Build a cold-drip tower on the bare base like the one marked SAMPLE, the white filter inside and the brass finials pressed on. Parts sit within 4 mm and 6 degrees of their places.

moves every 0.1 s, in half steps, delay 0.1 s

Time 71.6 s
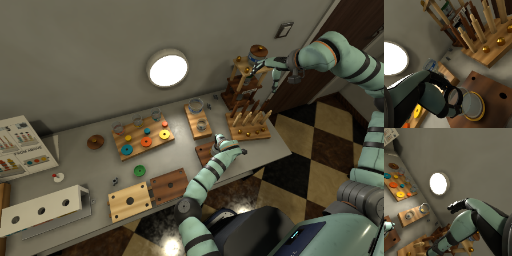C560 R570613359500600500442500581080t513490603i520589604m505590605e653593327 L549713341500600500519500402038t513487605i520436605m505437605e509662259

L500502497
hold
L499498496
hold
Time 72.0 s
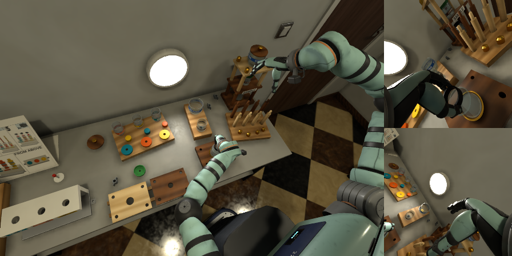C560 R570613359500600500442500581080t513490603i520589604m505590605e653593327 L549713341500600500519500402038t513487605i520436605m505437605e509663258

hold
Lt501491499i499504500m500505499
Lt500497500i500501500m500502500
Lt500501500i500499500m500499500
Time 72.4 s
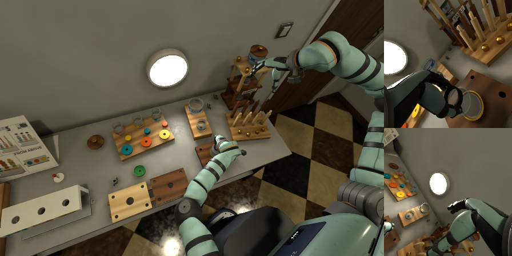C560 R570613359500600500442500581080t513490603i520589604m505590605e653593327 L549713341500600500519500402038t514488605i520436605m505437605e509663258

Lt500501500i500499500m500499500
Lt500502500i500498500m500498500
Lt500502500i500497500m500497500
Lt500505500i500494500m500493500
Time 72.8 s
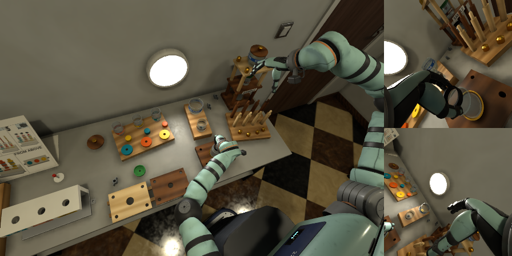C560 R570613359500600500442500581080t513490603i520589604m505590605e653593327 L549713341500600500519500402043t514490605i520434605m506435605e509663258

Lt499508500i500491500m500489500
Li500492500m500491500
Lt499504500
hold
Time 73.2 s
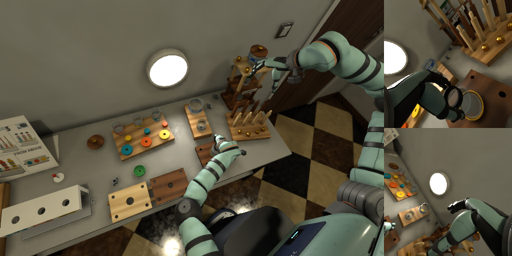C560 R570613359500600500442500581080t513490603i520589604m505590605e653593327 L549713341500600500519500402060t512497605i520425605m506424606e509663258

hold
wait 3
R494498492497500503500
R486502486493498510500
R477504480489498514500
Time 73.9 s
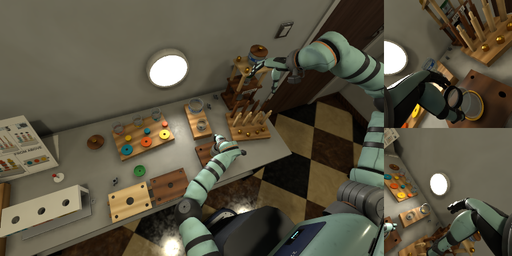C560 R568614357495600496441500581080t513490603i520589604m505590605e653594327 L549713341500600500519500402060t512497605i520425605m506424606e509663258

R469506472483498520500e500506503
R460506461475498529500e503508503
R454502452466500534500e503514506
R449498444458502540500e503518508
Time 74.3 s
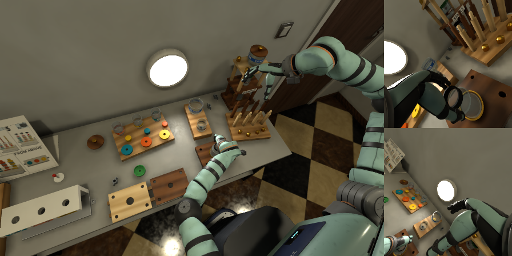C560 R558615348474593475440505580080t513490603i520589604m505590605e654595328 L549713341500600500519500402060t512497605i520425605m506424606e509663258

R444490437449504546500e503520508
R444476434438508549500e506522508
R447464434426510553500e506524508
R453448437413514555500e510526507
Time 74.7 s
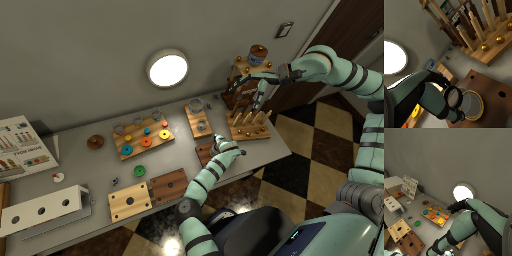C560 R546610335446563444441519578080t513490603i520589604m505590605e655599329 L549713341500600500519500402060t512497605i520425605m506424606e509663258

R460432449400520556500e510528507
R470422471387524555500e509532508
R483418497376526552500e510530507
R496424521370526549500e510532507
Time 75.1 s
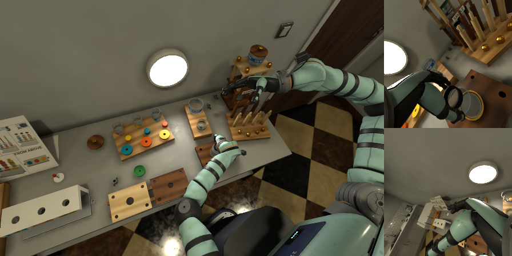C560 R539592329424481437439554558080t513490603i520589604m505590605e657605330 L549713341500600500519500402060t512497605i520425605m506424606e509663258

R505442535375526548500e507532507
R506470531394526542500e500530508
R503500517418528532500e493528510
R503522517428534522500e487520510
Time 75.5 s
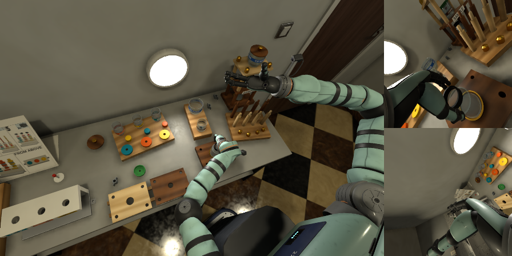C560 R540584338433425499427565519080t513490603i520589604m505590605e658610332 L549714341500600500519500402060t512497605i520425605m506424606e509663258

R510526547410540518500e483518511
R525518589380542525500e483506509
R538516610363540539500e480498506
R546518604362540552500e483500506
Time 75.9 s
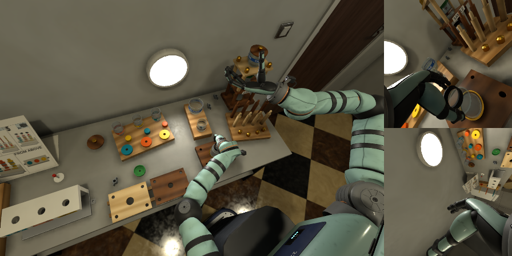C560 R546590358455443569417554491080t513490603i520589604m505590605e655612333 L549713341500600500519500402060t512497605i520425605m506424606e509663258

R547524583369540556500e482496504
R546530559377542559500
R543534536386544556500
R538536515394546553500
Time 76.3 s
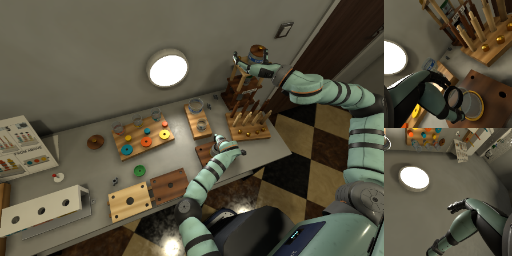C560 R557600373493518598400502493080t513490603i520589604m505590605e653611334 L549713341500600500519500402060t512497605i520425605m506424606e509663258

R534532500403546550500
R528526488411546545500e484498504
R524520481418544540500e484500504
R520516474427542535500e484502504
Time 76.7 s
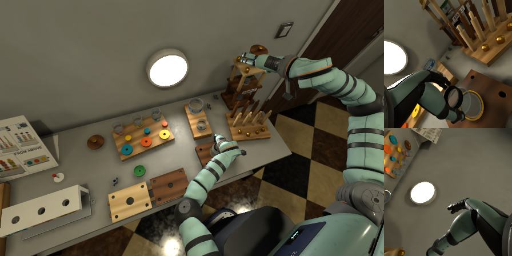C560 R565609370505581558412476541080t513490603i520589604m505590605e650610335 L549714341500600500519500402060t512497605i520425605m506424606e509663258

R517510472437540527500e486498503
R514506472445536522500e489500503
R512506473452532517500e489500503
R513506476461528512500e489500503
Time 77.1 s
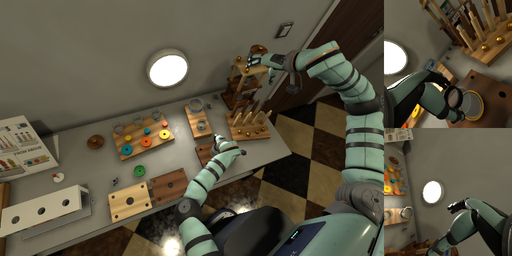C560 R568612365501597524428484568080t513490603i520589604m505590605e648610335 L549713341500600500519500402060t512497605i520425605m506424606e509663258

R510506479466524506500e489502503
R507506482472520503500e487506504
R506504486482514502500e492504503
R504500490489510500500e496502501
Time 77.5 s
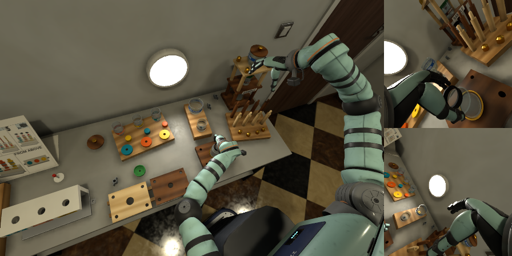C560 R570614361500600503440498580080t513490603i520589604m505590605e646610335 L549713341500600500519500402060t512497605i520425605m506424606e509663258

R503500491493506499500e496502501
R501496493497502500500e496502501
hold
hold
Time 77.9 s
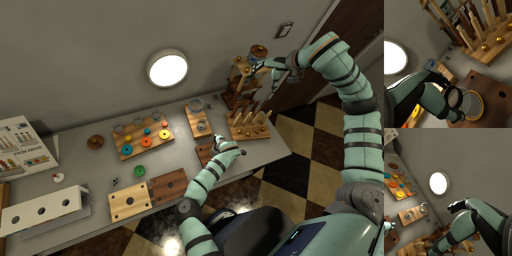C560 R570614360500600500442500581080t513490603i520589604m505590605e646610336 L549713341500600500519500402060t512497605i520425605m506424606e509663258

hold
hold
hold
R499494493
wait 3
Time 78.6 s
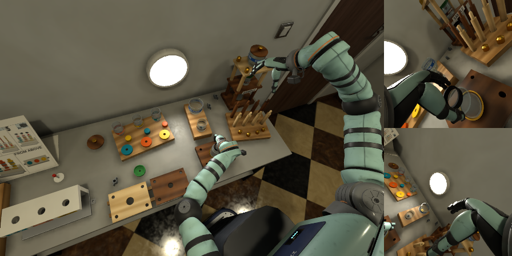C560 R570614360500600500442500581080t513490603i520589604m505590605e646610336 L549713341500600500519500402060t512497605i520425605m506424606e509663258

R506516508500510500500t500505501i500492501m500494500 L500470497
R514540525500520500500t500511501i500486501m500489500 L501446493
R523558537500528500500t500511501i500486501m500488500 L510444467e477480497
R527570544500534500500t500513500i500489500m500488500 L519454440
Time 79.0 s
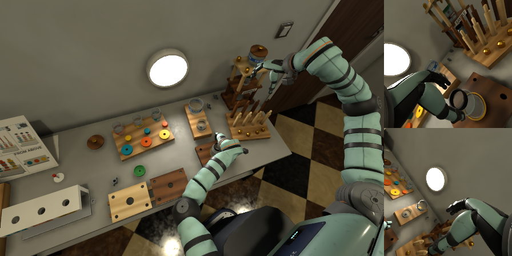C560 R573622365500600499453500588067t513498605i520577606m505580605e649613336 L550705339500600500519500402060t512497605i520425605m506424606e505660258

R527574546500536500500t500511500i500496500m500489500 L525478418
R526574548500538500500t500505500i500496500m500495500 L529502405
R527574549501538499500t500501500i500501500m500499500 L532512399
R527574549501536499500t500514499i500493500m500494499 L532516399
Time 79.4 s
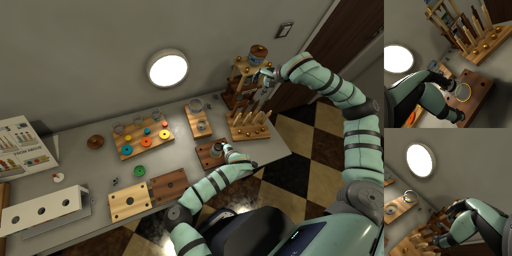C560 R579639376500600499480501598052t513507605i520571606m505572605e653619336 L556704320500600501519501402060t512497605i520425605m506424606e500665252

R527574549501536499500t500502500i500499500m500498500 L532516399e490530476
R529574548501536499500t501515499i500492500m500492499 L532514405e496526479
R527576549501538501500t500495500i500501499m500501500 L525512421e500526483
R526574548501538501500i500501500 L518508442
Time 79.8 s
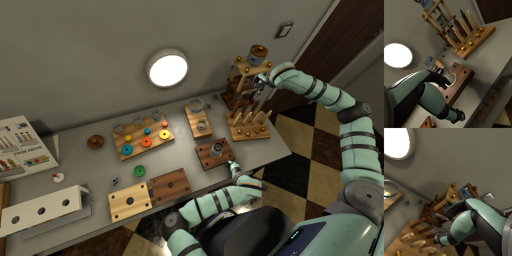C560 R586659390499600499512501599039t513515604i520567605m505567605e652626337 L563708299500600500519500402060t512497605i520425605m506424606e498671247

R527574549501536499500 L510504467
R527574549501536499500i500502500
R526576548501536499500
R523576545503534500500 L500498497
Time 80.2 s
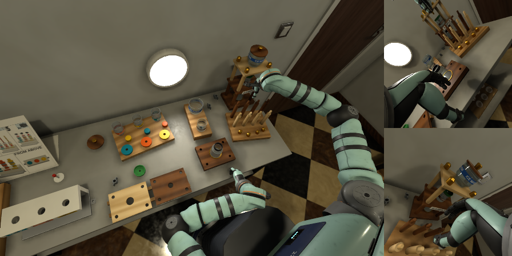C560 R592677401500600499538501592047t513509604i520569605m505569605e647634338 L564708297500600500519500402060t512497605i520425605m506424606e499673247

R519574532503526500500
R511566520503518500500
R504546507
R501526499500502500500
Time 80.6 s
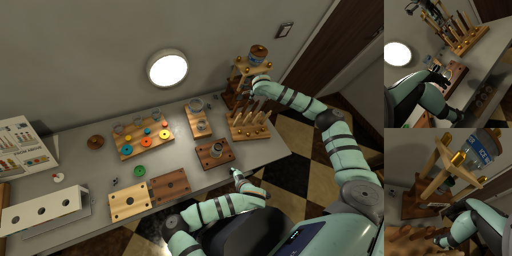C560 R595689406500600500548500587047t513509604i520570605m505569605e643641338 L564708297500600500519500402060t512497605i520425605m506424606e499673247

R500512497
R500504497
R499500496
hold
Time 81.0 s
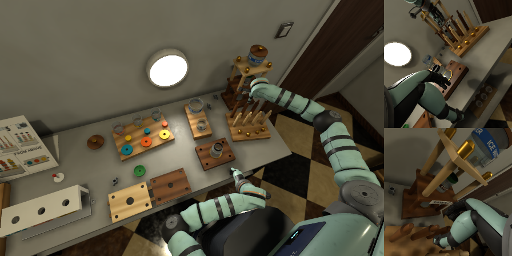C560 R595692405500600499549500587047t513509604i520570605m505569605e642642338 L564708296500600500519500402060t512497605i520425605m506424606e499673247

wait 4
L500498497
R500496497
L500498497
hold
hold
R500520497t500506500i500495500m500495500
R501544499
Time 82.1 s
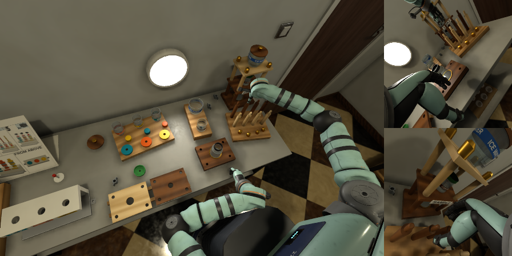C560 R595692406500600500549500587047t513509604i520570605m505569605e642643338 L564708297500600500519500402060t512497605i520425605m506424606e499673247

R500554500i500495500 L500498497
R501556499t500504500i500495500m500496500
R500546497t500504500i500495500m500496500
R500530497t500504500i500495500m500496500
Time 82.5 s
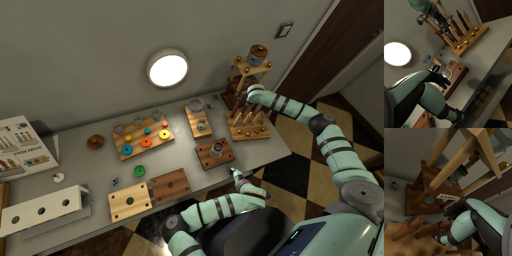C560 R595706406500600499549501587034t513516604i520562605m505563605e640649337 L564708297500600500519500402060t512497605i520425605m506424606e499673247

R499514496t500504500i500495500m500496500
Rt500504500i500495500m500496500
Rt500504500i500495500m500496500
Rt500504500i500495500m500496500
